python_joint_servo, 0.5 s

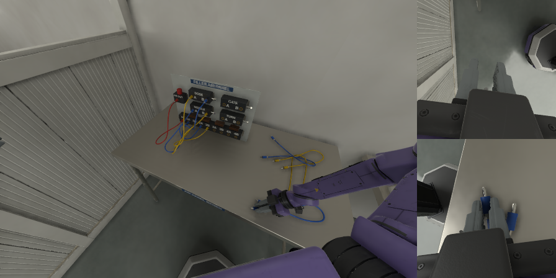R joints 143 54 -24 129 36 -19 -154, 297 -281 18, 14 59 -80, 97 -25 0, 13. L joints 135 62 53 51 -22 -120 -17, 535 566 382, 19 -19 -96, -71 -71 0, 25. Torso joints 824. Base. Head -11 46. Camera 129 -15 691, 68 -13 -72, -19 -98 0
right.servo_j([2.492, 0.950, -0.423, 2.253, 0.634, -0.338, -2.693])
right.gripper.move(0.013)
left.servo_j([2.358, 1.082, 0.923, 0.891, -0.388, -2.097, -0.301])
left.gripper.move(0.025)
torso.move(0.824)
base.move(0.000, 0.000, 0.000)
head.move(-0.194, 0.801)

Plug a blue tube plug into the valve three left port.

right.servo_j([2.651, 0.789, -0.537, 2.300, 0.686, -0.502, -2.556])
right.gripper.move(0.000)
left.servo_j([2.357, 1.082, 0.923, 0.889, -0.387, -2.097, -0.302])
head.move(-0.193, 0.801)
